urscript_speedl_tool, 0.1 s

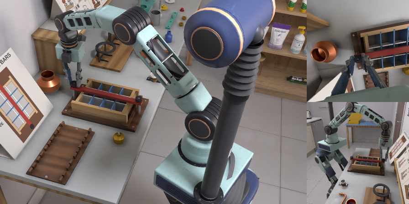R -278 938 1160, 0 100 1, 98 0 -19, 26. Base. Camera 1807, 4 67 74, 100 -6 0

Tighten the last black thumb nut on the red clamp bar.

speedl(in_tool([0.008, -0.003, 0.001, 0.04, 0.05, 2.08]), a=5)
rq_move(254)
set_base([0.000, 0.000, 0.00])
